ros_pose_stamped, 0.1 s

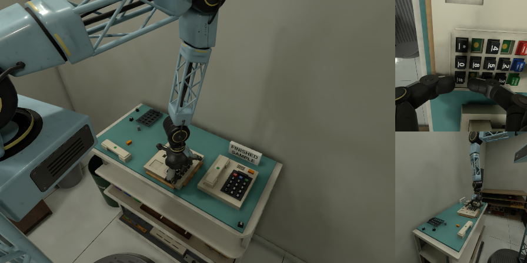R 473 -169 50, 2 -1 -100, 98 -17 2, 17, tips 0 -21 158, 30 124 158, 0 19 160, -30 122 159. Base. Camera -98 -452 896, 69 25 -68, 37 -93 3
pose: {position: {x: 0.4731, y: -0.1689, z: 0.0499}, orientation: {x: 0.766, y: 0.643, z: 0.004, w: 0.012}}
gripper: {position: 0.0171}
thumb: {thumb_x: 0.0000, thumb_y: -0.0211, thumb_z: 0.1576}
index: {index_x: 0.0303, index_y: 0.1236, index_z: 0.1580}
middle: {middle_x: 0.0000, middle_y: 0.0193, middle_z: 0.1603}
ring: {ring_x: -0.0303, ring_y: 0.1224, ring_z: 0.1585}
base: {forward: 0.0000, left: 0.0000, turn_left: 0.000}

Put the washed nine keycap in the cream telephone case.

pose: {position: {x: 0.4731, y: -0.1689, z: 0.0503}, orientation: {x: 0.766, y: 0.643, z: 0.004, w: 0.012}}
gripper: {position: 0.0177}
thumb: {thumb_x: 0.0000, thumb_y: -0.0216, thumb_z: 0.1577}
index: {index_x: 0.0303, index_y: 0.1243, index_z: 0.1570}
middle: {middle_x: 0.0000, middle_y: 0.0189, middle_z: 0.1602}
ring: {ring_x: -0.0303, ring_y: 0.1245, ring_z: 0.1571}
